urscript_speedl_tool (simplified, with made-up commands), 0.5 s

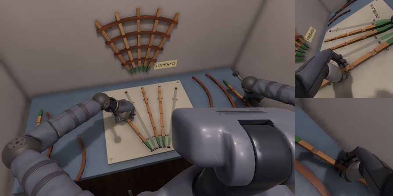R 570 792 662, 0 100 0, 91 0 42, 15, tips 15 31 124, 24 61 125, 6 62 125, -10 40 66, -22 39 60. L -84 775 525, 0 100 0, -80 0 -60, 10, tips 15 -35 124, 23 -59 126, 6 -59 124, -10 -43 56, -22 -41 51. Base. Camera 796, 1 76 65, 100 -2 0

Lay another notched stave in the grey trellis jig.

right: speedl(in_tool([0.000, 0.000, 0.000, 0.00, 0.00, 0.00]), a=5)
right: rq_move(255)
right: set_thumb([0.000, 0.011, -0.001])
right: set_index([-0.001, -0.008, 0.000])
right: set_middle([0.000, -0.005, 0.000])
right: set_ring([0.000, 0.000, 0.000])
right: set_little([0.000, 0.000, 0.000])
left: speedl(in_tool([0.001, 0.001, 0.007, 0.00, 0.00, 0.00]), a=5)
left: rq_move(219)
left: set_thumb([-0.002, 0.028, 0.007])
left: set_index([0.001, -0.018, 0.004])
left: set_middle([0.001, -0.015, 0.003])
left: set_ring([0.000, 0.000, 0.000])
left: set_little([0.000, 0.000, 0.000])
set_base([0.000, 0.000, 0.000])
